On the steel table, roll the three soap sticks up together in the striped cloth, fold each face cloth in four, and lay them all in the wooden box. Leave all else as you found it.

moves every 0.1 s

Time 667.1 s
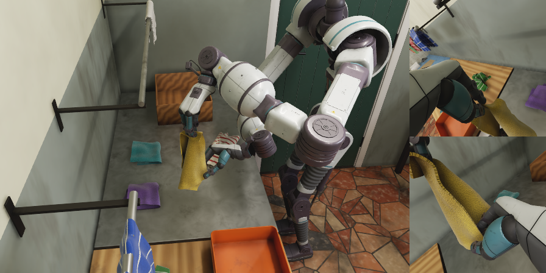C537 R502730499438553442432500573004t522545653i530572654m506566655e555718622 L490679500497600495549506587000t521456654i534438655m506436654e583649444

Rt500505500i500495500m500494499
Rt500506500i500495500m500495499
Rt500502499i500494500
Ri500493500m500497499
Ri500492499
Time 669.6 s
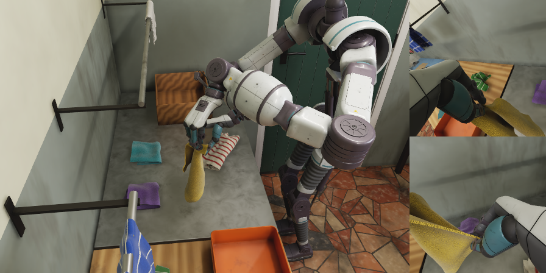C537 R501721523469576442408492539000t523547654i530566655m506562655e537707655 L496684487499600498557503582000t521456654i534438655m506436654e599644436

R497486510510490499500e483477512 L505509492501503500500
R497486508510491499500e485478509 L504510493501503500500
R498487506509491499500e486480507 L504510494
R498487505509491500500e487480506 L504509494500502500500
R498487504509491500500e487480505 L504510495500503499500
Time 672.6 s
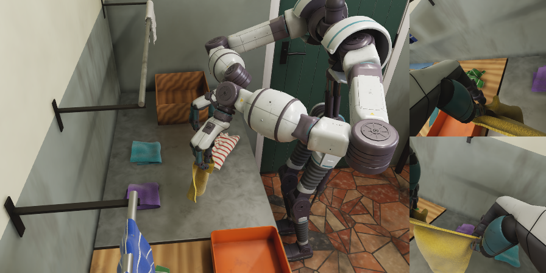C537 R499702529484594471403480487000t523547654i530566655m506560654e519676662 L501699481500600501566500575000t522457654i534438655m506436654e613644432

R506502499499503502500 L500501497499493500500
R508502498498504503500 L500501497499491500500
R510503498498505503500 L499502497499490500500
R512503497499505503500 L499502498499489500500
R513503496499505503500 L500502499500488499500
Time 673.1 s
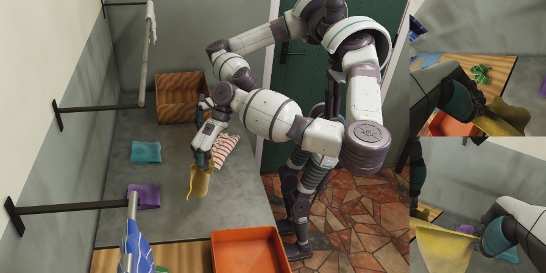C537 R503703528478593471403475494000t523547654i530566655m506560654e520679658 L501700480499600500553500585000t521457654i534438655m506436654e609647433

R513503496499505504500 L500502498500487499500
R513503496498505504500e502505487 L499502498499487500500
R513502496498505504500e502504486 L499503499499487500500
R512502496499505504500e503505486 L500502498500488500500
R512503496499505503500e503506486 L500502498500488500500
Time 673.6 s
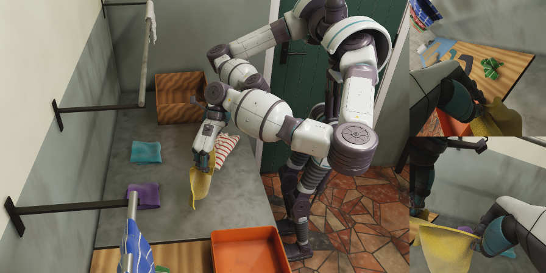C537 R509704526469590470405468504000t523547654i530566655m506560655e522683651 L501701479499600500531500595000t521456654i534438655m506436654e602649435

R511502496499504503500 L500502499500489499500
R509502497499504503500 L500503499499491499500
R507501498 L499501499499493500500
R505501498500502501500 L500501499500495500500
hold
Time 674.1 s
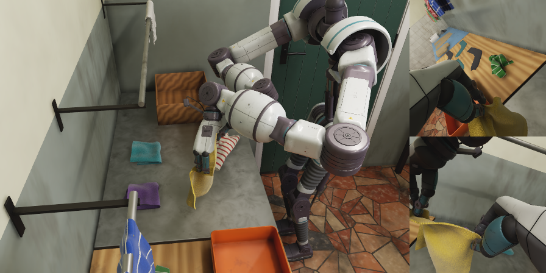C537 R513705525463588471407465510000t523547654i530566655m506560655e523685646 L501702478500600500516500599000t521456654i534438655m506436654e598651437

R501501500 L500500500
hold
hold
hold
hold
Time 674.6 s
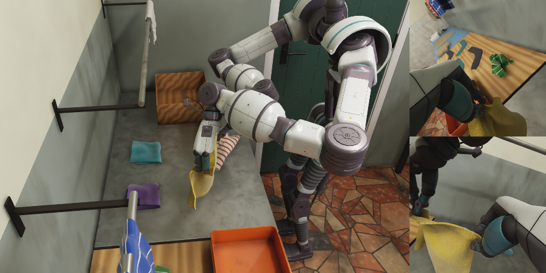C537 R514705525463588471407464510000t523547654i530566655m506560655e523685645 L501702478500600500516500599000t521456654i534438655m506436654e598652437

hold
hold
hold
hold
hold
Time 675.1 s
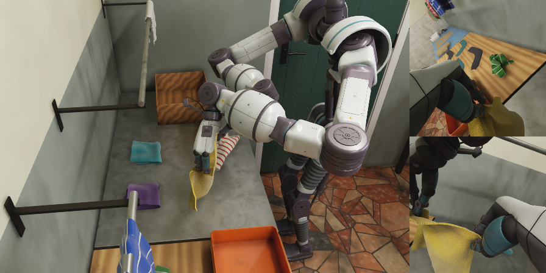C537 R514705525463588471407464510000t523547654i530566655m506560655e523685645 L501702478500600500516500599000t521456654i534438655m506436654e598652437

hold
hold
hold
hold
hold
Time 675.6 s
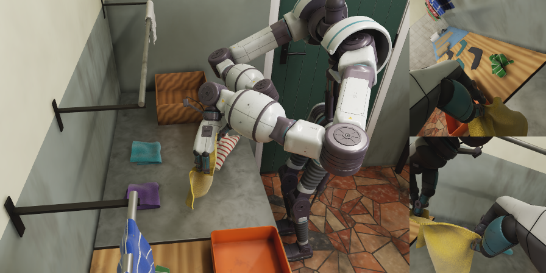C537 R514705525463588471407464510000t523547654i530566655m506560655e523685645 L501702478500600500516500599000t521456654i534438655m506436654e598652437

hold
hold
hold
hold
hold
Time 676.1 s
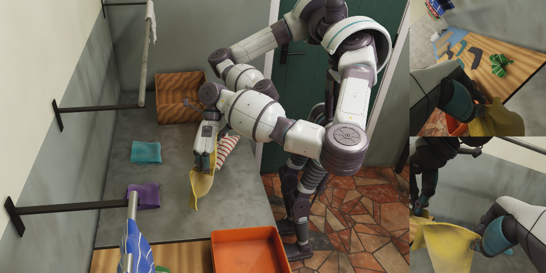C537 R514705525463588471407464510000t523547654i530566655m506560655e523685645 L501702478500600500516500599000t521456654i534438655m506436654e598652437

hold
hold
hold
hold
hold
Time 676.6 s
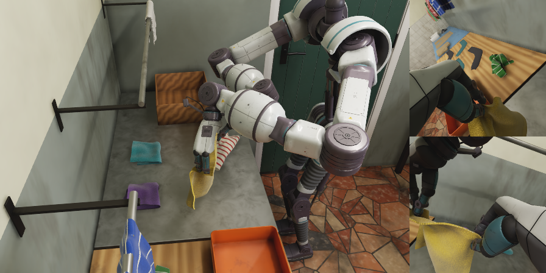C537 R514705525463588471407464510000t523547654i530566655m506560655e523685645 L501702478500600500516500599000t521456654i534438655m506436654e598652437

hold
hold
hold
hold
hold
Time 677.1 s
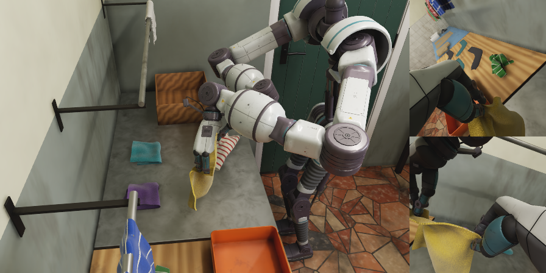C537 R514705525463588471407464510000t523547654i530566655m506560655e523685645 L501702478500600500516500599000t521456654i534438655m506436654e598652437

hold
hold
hold
hold
hold
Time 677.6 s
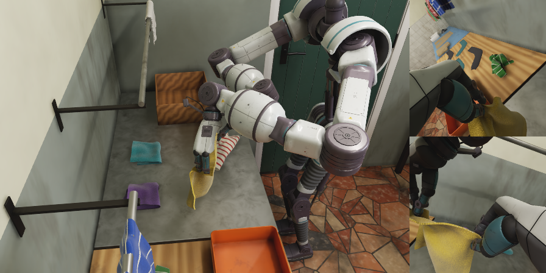C537 R514705525463588471407464510000t523547654i530566655m506560655e523685645 L501702478500600500516500599000t521456654i534438655m506436654e598652437

hold
hold
hold
hold
hold
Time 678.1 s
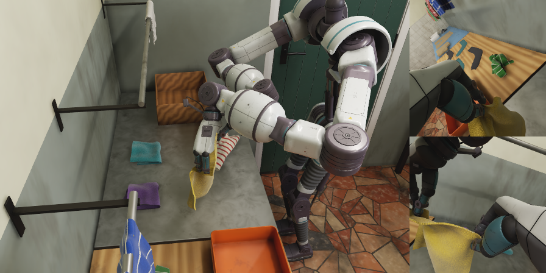C537 R514705525463588471407464510000t523547654i530566655m506560655e523685645 L501702478500600500516500599000t521456654i534438655m506436654e598652437

hold
hold
R504500499499499499500 L505503499
R508500498500498498500 L511505497
R510501497500497497500 L515508496
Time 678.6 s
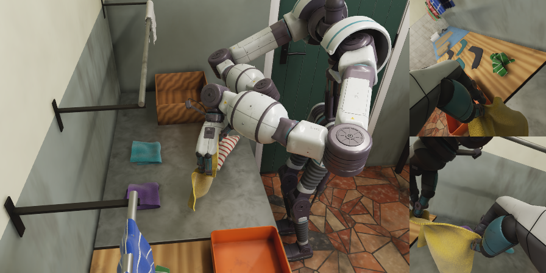C537 R516705525465589470406466508000t523547654i530566655m506560655e524686645 L503704478500600500516500599000t521456654i534438655m506436654e600652436

R511501497500496497500 L516508496
R511503497500495497500e500500503 L517511496
R511503498500495496500e500499503 L517512495
R510503498500495496500 L517513496
R510504498500495496500 L517514496
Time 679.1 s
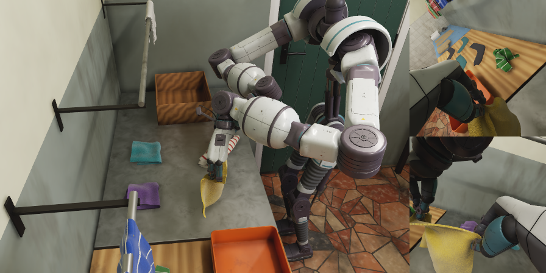C537 R522707523474591468404472500000t523547654i530566655m506560654e524686647 L512710476500600500516500599000t521456654i534438655m506436654e609651434

R509505498501496497500 L515515496
R508505498501496497500 L513514496
R506506498500497497500 L510513497
R503506499500498498500 L506512498
R499506500 L501512500
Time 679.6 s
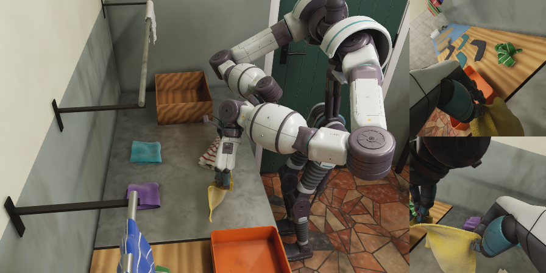C537 R525710522480592467403477495000t523547654i530566655m506560654e525688648 L518717474500600500516500599000t521456654i534438655m506436654e614651432

R494507501 L496512501
R488509503 L489511502
R482510505e498498514 L484510504
R480510506e498497515 L482510505499500500500
R480510506e499498515 L482510504
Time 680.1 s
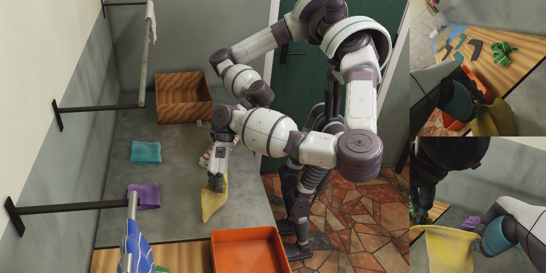C537 R518715524480592468403477495000t523547654i530566655m506560654e525688652 L511723476500600500516500599000t521457654i534438655m506436654e609655434

R482510505e500500513 L483511504
R483510505 L484511504
R484510505 L484511504
R483510504 L483510504
R483510504 L484510503
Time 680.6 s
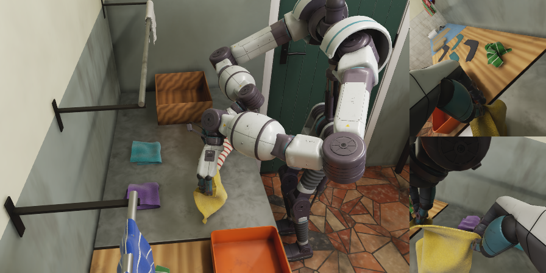C537 R509720526480592468403477494000t523547654i530566655m506560654e525689658 L502728478500600500516500599000t521456654i534438655m506436654e601660438

R483511505e500499511 L484511504e486505507
R484511505e500499510 L484511504
R483511505e500499510 L484511504
R483512505 L485512503
R483511505 L484512503
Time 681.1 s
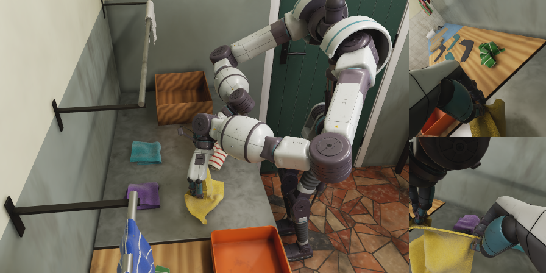C537 R500727528480592468403477494000t523547654i530566655m506560654e526689662 L494734480500600500516500599000t521457654i534438655m506436654e593664442

R483511505 L485511503
R484511505 L486511504
R486511504 L486510503
R486510504e500499506 L486510503
R487511504 L487511503
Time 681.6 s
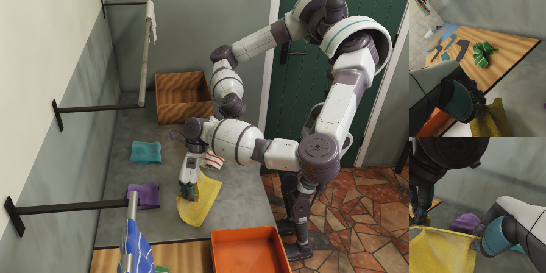C537 R492732530480592467403477495000t523547654i530566655m506560654e526690665 L486740482500600500516500599000t521457654i534438655m506436654e587668447

R486511504 L487510503
R488511504 L488510503
R488509504 L489509502
R491507503 L492507502
R494505502 L494505501
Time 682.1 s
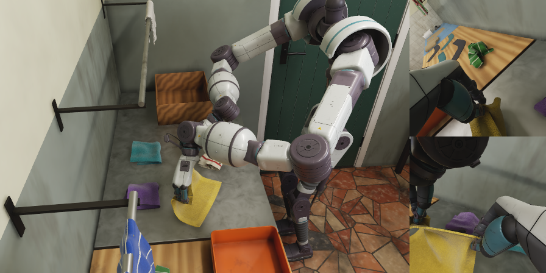C537 R486738532480592467403477495000t523547654i530566655m506560654e527691667 L480744484500600500516500599000t521457654i534438655m506436654e582671451

R497502501 L497502500
hold
hold
hold
R503502500 L501502500
R506504499501501501500e500501497 L502503500499501500500
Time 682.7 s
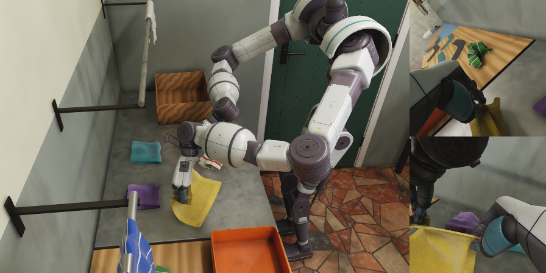C537 R486739532480592467403477495000t523547654i530566655m506560654e527691667 L480745484500600500516500599000t521457654i534438655m506436654e582671451

R509506498501502503500e501504493 L504504500498502500500
R511506498502503504500e503506491 L505504499498502500500
R513509498502504504500e504509490 L507505499498502500500
R513509497502504504500 L507505500497503501500
R515511497503504504500 L507507501497503501500e503499497
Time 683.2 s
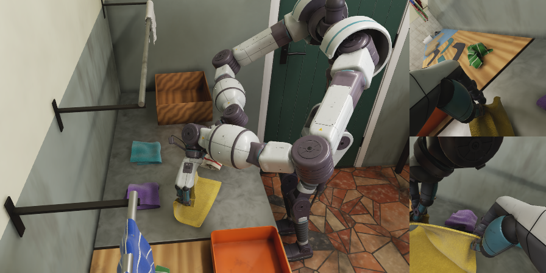C537 R492743531472592472405470500000t523547654i530566655m506560654e529695662 L483748484499600495521505598000t521456654i534438655m506436654e584672450

R514510498503504504500 L506507500497502501500
R513509498502504504500 L506506500497502501500
R514511497502503504500 L507506501498503500500
R514511497503503504500 L507507501498503500500
R514511498503504504500e506507486 L507507500497503501500
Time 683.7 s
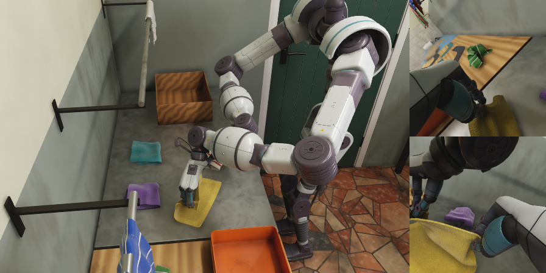C537 R499748530463590478407463504000t523547654i530566655m506560655e532700656 L486751484498600491525510596000t521456654i534438655m506436654e586672449

R514512497503504504500e506507485 L507508500497503501500
R514512497503504504500e507508486 L506507500497502501500
R514513497503503504500e507510487 L507508500498502500500
R512512498502503504500e506509488 L506507500498502500500
R511512498502502503500 L505507500498502500500
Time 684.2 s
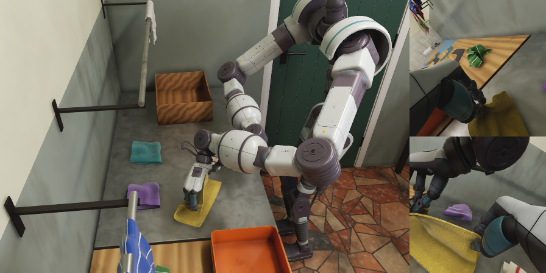C537 R506754529456588485410456508000t523547654i530566655m506560655e536705649 L490755483496599486529514595000t521456654i534438655m506436654e588673448

R511512497502502503500 L504506500499502501500
R510513497503502503500 L504506500499502501500
R511514497503502504500 L505508500499502500500
R510513497502502504500 L504508500499502500500
R509513498502502503500 L503506500499502501500
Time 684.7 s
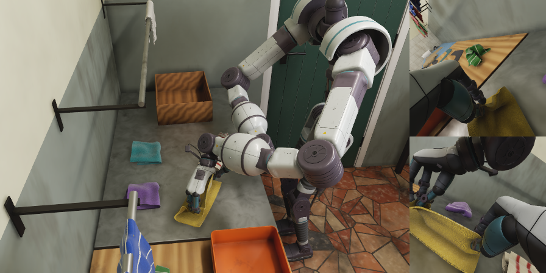C537 R511761528450586490414451509000t523547654i530566655m506560655e540709643 L492759483495599485532516593000t521456654i534438655m506436654e589674448

R508512498502501503500e505504490 L503505500
R507511498502501502500e504502491 L503505500499501500500
R505508498502501502500 L502504500
R504506499 L502504500
hold
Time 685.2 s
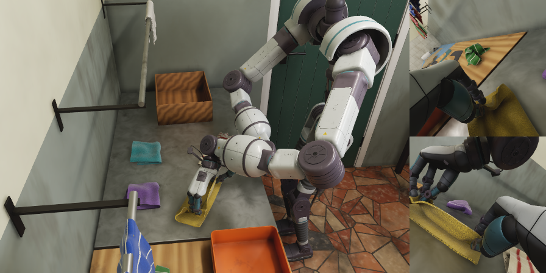C537 R514766527447584493415447509000t523547654i530566655m506560655e542711639 L493761483494598484534517593000t521456654i534438655m506436654e590675448

R501501500
hold
hold
hold
R496496501499499499500 L496497501
R493492503 L492494502501500500500
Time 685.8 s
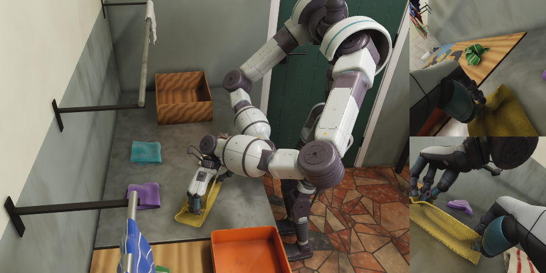C537 R513765527447585492415448509000t523547654i530566655m506560655e542711639 L492760483494599484533517593000t521456654i534438655m506436654e590675448

R489488505498499498500 L489491504
R487487506498498497500 L488490504502499499500
R485485506497498497500e489489516 L487489504
R486484506497498497500e489488515 L486488504501499500500
R488487505498498497500 L487491504
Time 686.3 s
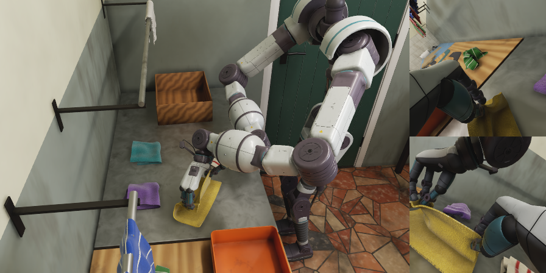C537 R507757530452587487412453508000t523547654i530566655m506560655e538706646 L485754486495599486532515593000t521456654i534438655m506436654e586674450

R490489504499498498500 L490493503
R491489504499499499500 L491493503e492496502
R492489504499499499500 L491493502
R493491503499499499500 L492494502
R493492503 L494496502
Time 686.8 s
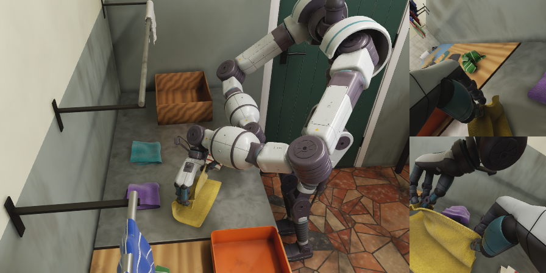C537 R502752532455588484411455507000t523547654i530566655m506560655e535704651 L481751487495599486532515593000t521456654i534438655m506436654e582673452

R496496502 L496498501
R499500500
R503505498501501501500 L502504499500501500500
R506509497501501502500e503503491 L504507499
R509514497501502503500e505505489 L505510498499501500500
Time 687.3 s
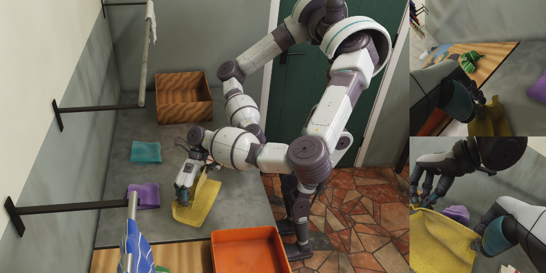C537 R503754531453587486412453508000t523547654i530566655m506560655e535704650 L481753487495599486533515593000t521456654i534438655m506436654e582674452

R509514497502503504500 L505510498
R509515497 L506511498
R508513496502501502500 L505510498499501501500
R507512497501501502500 L504508498
R508512497501501502500 L504508499499500500500
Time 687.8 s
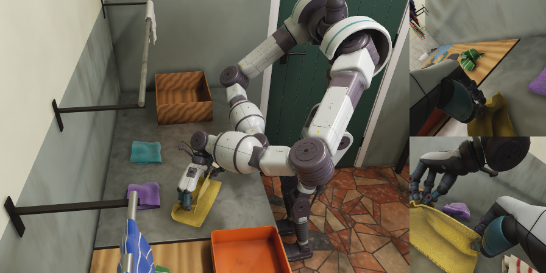C537 R507761530448585490414449509000t523547654i530566655m506560655e539708645 L484758486494599485534516593000t521456654i534438655m506436654e584675452

R507513498501501502500 L504508499
R506512498501501501500e505504492 L504507499499500500500
R505509498500501501500e503502493 L503506499
R504506498e502502495 L502504499
Re502503498
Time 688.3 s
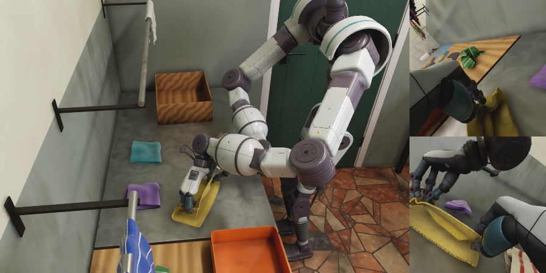C537 R510766529447584491415447510000t523548654i530566655m506560655e541710641 L486761485494599484534517592000t521456654i534438655m506436654e585677452

R500501500501500500500
hold
hold
hold
R497496502499500499500 L499498500
R493491503499499499500 L498496500500499500500
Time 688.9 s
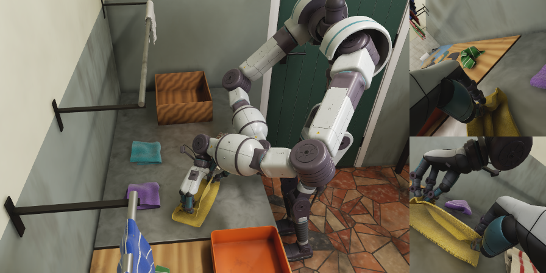C537 R509766529447584492415448510000t523548654i530566655m506560655e541710642 L485761485494599484534517592000t521456654i534438655m506436654e585677452

R490486504498498498500 L497493501501499500500
R488484504498497497500 L497492501501499500500
R485482505497497496500e488487516 L496491501501498500500
R485481506497497496500e487485517 L496490501502498499500
R485480506498497496500 L496490501502498499500
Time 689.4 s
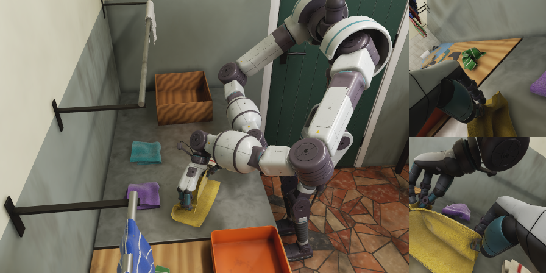C537 R503757531452587486412453508000t523547654i530566655m506560655e536705649 L484756486495599486531515594000t521456654i534438655m506436654e584675452

R484480505498497495500 L495489500502499499500
R484480505497496494500 L495489501502499499500e495494500
R483479506497496494500 L494487501502498499500e495493500
R484479506497496494500 L493487501503498499500e495494500
R484480505498496494500 L493488501503498499500
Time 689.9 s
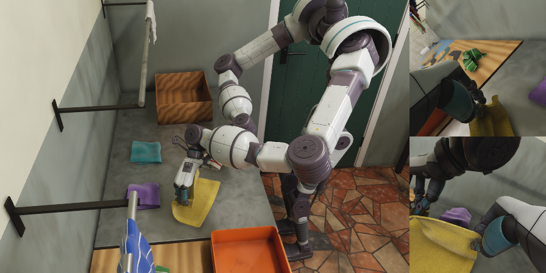C537 R495747533462590479407462504000t523547654i530566655m506560654e531698658 L481750487497599490529510595000t521456654i534438655m506436654e582673452

R486483505498496494500e492485514 L494489500
R487485504498497495500e493486512 L494489500501499500500
R488486504499498496500e494488510 L495490501501499500500
R491490504499498496500e495491509 L496492501501499500500
R491489504499499497500 L496492500501499500500
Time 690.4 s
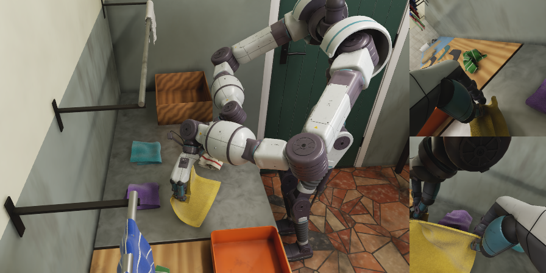C537 R489739535472593475404471500000t523547654i530566655m506560654e527691664 L478745487498600493527508596000t521457654i534438655m506436654e580671452

R493491503500499498500 L497493500
R497497502
R500502501 L500500499
R504507499501501501500 L501503498499500500500
R508512498501501502500 L502507498
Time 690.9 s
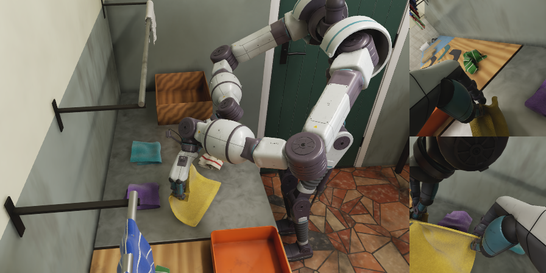C537 R487738536473593475404472499000t523547654i530566655m506560654e527690665 L477744488498600493526507596000t521457654i534438655m506436654e579671453

R512516497501502504500 L504510498498501501500
R513518497502502505500 L505511498498502501500
R514519496502503505500e506511487 L506512498
R514520496502503504500e506510487 L506512499499502500500
R514519496502503504500e507512486 L506511499498502500500
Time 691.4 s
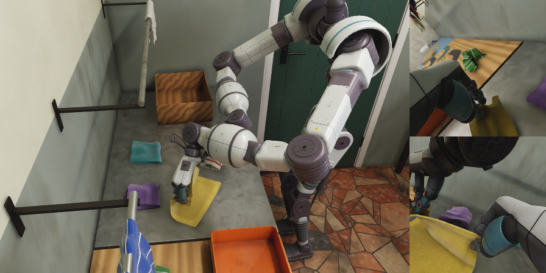C537 R494747534466592479406465502000t523547654i530566655m506560654e530696660 L480749487497600491529509595000t521456654i534438655m506436654e581673452

R514517495502502505500e507512486 L505510499498501501500
R514516495502503505500 L505509499498501501500
R515515495503503505500 L506509499499502501500
R515514495503503505500 L507509498499502501500
R515515495503504505500 L507509498498502500500
